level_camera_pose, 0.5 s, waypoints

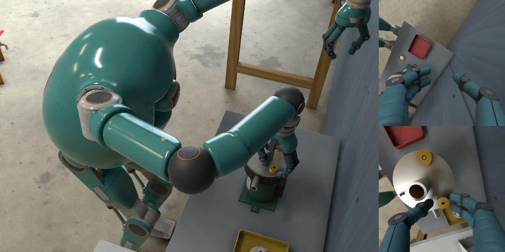R 232 908 710, 1 100 -1, 79 -1 -61, 31, tips 0 -25 146, 12 24 147, -12 24 147. L 429 724 971, 0 100 0, 98 0 18, 41, tips 0 30 145, 12 -29 146, -12 -29 146. Base. Camera 1098, 1 73 69, 100 -1 0
R558727427501600499579499439031t500500500i500500500m500500500 L607681493500600500598500518041t500500500i500500500m500500500 B500500500

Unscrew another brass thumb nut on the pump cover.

R558727428500600499576499435013t500512500i500488500m500488500 L607681493500600500598500518042
